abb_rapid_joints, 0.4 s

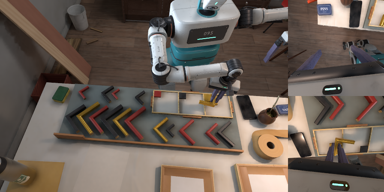R joints 91 12 -81 94 -88 100 -72, 418 2 94, 0 -1 -100, -43 -90 1, 14. L joints 136 82 -100 124 116 -115 47, 291 365 212, 0 0 -100, 0 -100 0, 128. Torso joints 369. Base. Camera 871 -448 975, -52 8 -85, 17 99 -1
T_ROB_R: MoveAbsJ [91.2,12.1,-80.6,93.7,-88.0,100.0,-72.3], vmax, fine, tool0;
T_ROB_R: g_MoveTo 14.2;
T_ROB_L: MoveAbsJ [136.0,82.4,-100.4,123.6,116.0,-115.4,46.6], vmax, fine, tool0;
T_ROB_L: g_MoveTo 128.0;
Set_torso [368.7];
Set_base [0.0,0.0,0.0];

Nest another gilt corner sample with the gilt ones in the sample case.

T_ROB_R: MoveAbsJ [90.3,4.5,-82.2,89.1,-90.2,97.8,-81.2], vmax, fine, tool0;
T_ROB_R: g_MoveTo 10.2;
T_ROB_L: MoveAbsJ [136.0,82.5,-100.3,123.5,116.1,-115.4,46.5], vmax, fine, tool0;
